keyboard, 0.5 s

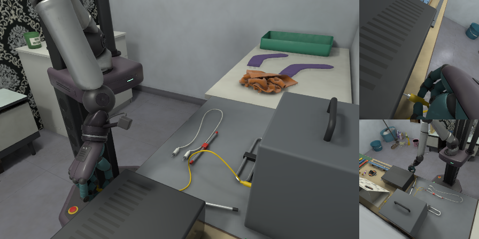R -200 482 442, 24 97 -4, -53 10 -84, 1, tips 18 35 106, 19 57 107, 6 45 63, -10 43 56, -22 42 51. Base. Camera 522, -1 52 86, 100 2 0

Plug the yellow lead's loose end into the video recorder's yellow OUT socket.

> d2 s2 x1 thumb 2 3 -1 index 0 -3 -1
